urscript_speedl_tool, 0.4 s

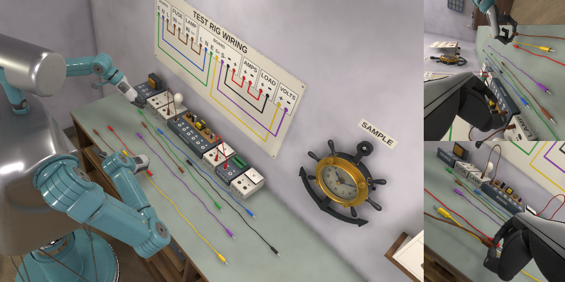R -151 1099 810, -5 99 15, 73 -6 68, 1, tips 18 34 106, 19 56 108, 6 45 64. L -183 970 1073, 42 83 37, -66 0 75, 16, tips 15 -25 124, 15 -69 125, 7 -44 74. Base. Camera 1136, 10 73 67, 99 -13 0

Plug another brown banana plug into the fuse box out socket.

speedl(in_tool([0.043, 0.048, -0.080, 0.00, 0.67, 0.03]), a=5) # right
rq_move(255) # right
set_thumb([0.000, 0.000, 0.000]) # right
set_index([0.000, 0.000, 0.000]) # right
set_middle([0.000, 0.000, 0.000]) # right
speedl(in_tool([0.000, 0.000, 0.000, 0.00, 0.00, 0.00]), a=5) # left
rq_move(213) # left
set_thumb([0.000, 0.000, 0.000]) # left
set_index([0.000, 0.000, 0.000]) # left
set_middle([0.000, 0.000, 0.000]) # left
set_base([0.000, 0.000, 0.000])
